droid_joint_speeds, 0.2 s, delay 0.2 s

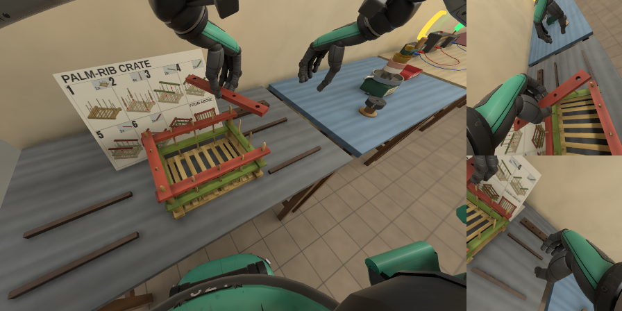R joints 87 81 -58 110 90 -75 9, 490 -330 265, 0 0 -100, 94 34 0, 40, tips 15 19 124, 21 74 125, 4 75 126, -13 75 122, -27 76 110. L joints 107 24 -79 99 86 -69 23, 471 -83 275, 1 0 -100, -58 82 0, 20, tips 15 -31 123, 21 -66 125, 4 -66 125, -13 -65 122, -28 -64 109. Torso joints 239. Base. Head -14 44. Camera 135 -19 464, 60 -17 -78, -23 -97 3

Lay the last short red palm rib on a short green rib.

[0.00, -0.01, 0.00, 0.00, 0.00, 0.00, 0.00, 0.58, 0.000, 0.000, 0.000, 0.000, 0.000, 0.000, 0.000, 0.000, 0.000, 0.000, 0.000, 0.000, 0.000, 0.000, 0.000, -0.30, -0.28, 0.01, -0.35, 0.13, 0.17, -0.81, 0.94, 0.000, 0.000, 0.000, 0.000, 0.000, 0.000, 0.000, 0.000, 0.000, 0.000, 0.000, 0.000, 0.000, 0.000, 0.000, 0.000, 0.000, 0.000, 0.00, 0.00, 0.00]
